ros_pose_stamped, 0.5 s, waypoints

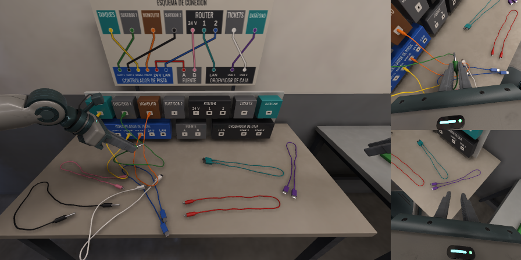R 509 -550 246, 47 33 -82, 57 -82 0, 30. L 575 230 195, 36 -45 -82, -78 -62 0, 14. Base. Head 0 36. Camera 139 -1 589, 81 0 -59, 0 -100 0
right_pose: {position: {x: 0.5090, y: -0.5498, z: 0.2456}, orientation: {x: -0.910, y: -0.287, z: -0.285, w: 0.090}}
right_gripper: {position: 0.0295}
left_pose: {position: {x: 0.5747, y: 0.2304, z: 0.1953}, orientation: {x: 0.860, y: -0.412, z: 0.271, w: 0.133}}
left_gripper: {position: 0.0135}
base: {forward: 0.0000, left: 0.0000, turn_left: 0.000}
head: {pan: -0.002, tilt: 0.628}

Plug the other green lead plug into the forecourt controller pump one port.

right_pose: {position: {x: 0.5092, y: -0.5499, z: 0.2455}, orientation: {x: -0.910, y: -0.287, z: -0.285, w: 0.090}}
left_pose: {position: {x: 0.6642, y: 0.4099, z: 0.1288}, orientation: {x: 0.950, y: -0.097, z: 0.296, w: 0.032}}
left_gripper: {position: 0.0000}
base: {forward: 0.0000, left: -0.0001, turn_left: 0.000}
